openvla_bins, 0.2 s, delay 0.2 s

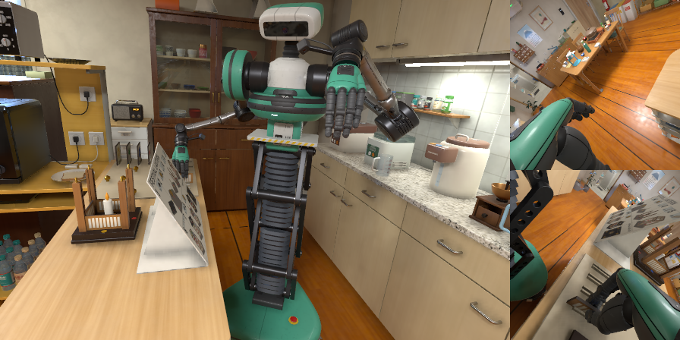R -338 24 1375, -6 95 32, 22 33 -92, 2, tips 15 35 125, 24 51 126, 6 53 125, -10 40 65, -21 39 59. L 167 -94 627, -6 95 32, 23 -30 93, 96, tips 15 12 123, 21 -106 124, 4 -106 125, -13 -107 122, -28 -104 102. Base. Camera 1367, 6 -95 -32

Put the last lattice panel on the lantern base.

129 109 122 128 128 128 0 128 128 128 128 128 128 128 128 128 128 128 127 128 129 126 128 128 128 128 128 128 255 128 128 128 128 128 128 128 128 128 128 128 128 128 128 128 128 128 128
